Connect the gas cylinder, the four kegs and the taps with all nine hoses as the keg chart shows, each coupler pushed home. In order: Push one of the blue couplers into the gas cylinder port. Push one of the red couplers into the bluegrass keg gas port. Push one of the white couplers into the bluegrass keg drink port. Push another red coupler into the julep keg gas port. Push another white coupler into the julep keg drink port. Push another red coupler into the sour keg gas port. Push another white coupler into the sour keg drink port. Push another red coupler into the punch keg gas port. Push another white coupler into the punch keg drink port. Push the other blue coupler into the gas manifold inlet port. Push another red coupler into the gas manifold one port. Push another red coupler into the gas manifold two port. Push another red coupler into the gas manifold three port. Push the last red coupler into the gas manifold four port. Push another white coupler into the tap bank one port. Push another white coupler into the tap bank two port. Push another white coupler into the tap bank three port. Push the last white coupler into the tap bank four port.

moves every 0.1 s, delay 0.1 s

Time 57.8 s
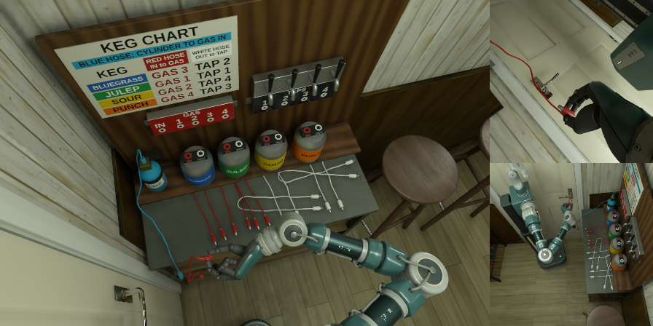C565 R477725288403513520486534407010t516535624i523561625m506560624r490544555l478542551e601713271

R488536533496506503500
R486527539495507503500
R484520542495508504500
R483512545495509504500
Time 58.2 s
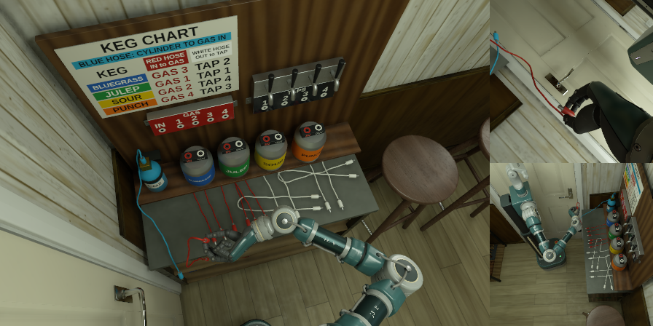C565 R473737305404509528475527407010t516535624i523561625m506559624r490544555l478542551e593729273

R483505546495510503500
R483499547495510503500
R483496546495510503500
R483495547495510503500
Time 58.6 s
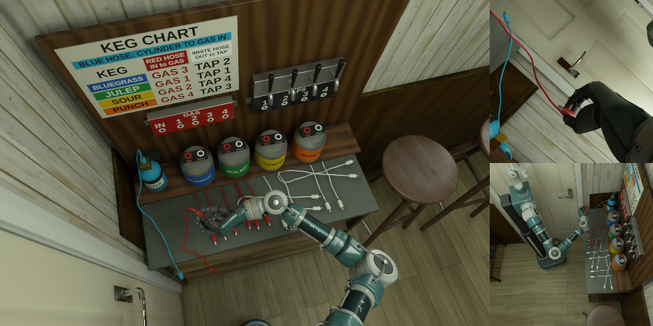C565 R465738327409507541460517410010t516535624i523561625m506559624r490544555l478542551e582736278

R483495547495511503500
R483495547495511503500
R484495546496511503500
R484495547496511502500
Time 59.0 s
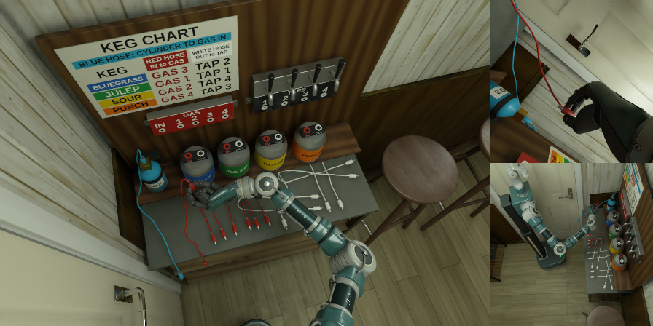C565 R459737348416506554447509416010t516535624i523561625m506559624r490544555l478542551e570738285

R484497547496512502500
R485499547497514502500
R486503546498515502500
R488511543499516501500
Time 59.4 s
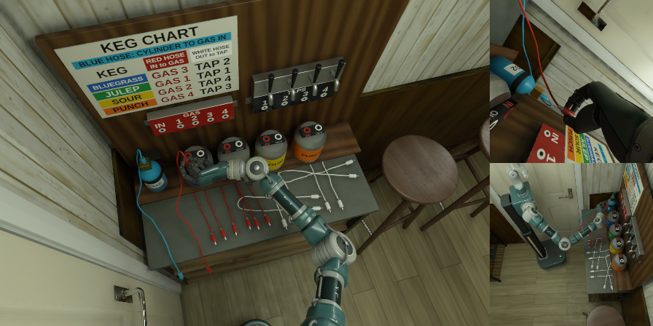C565 R454737366426507566434504425010t516535624i523561625m506559624r490544555l478542551e558738291

R490520538500515500500
R494527525500511500500
R497529512501506500500
R500520502t500518493i499493498m500491496
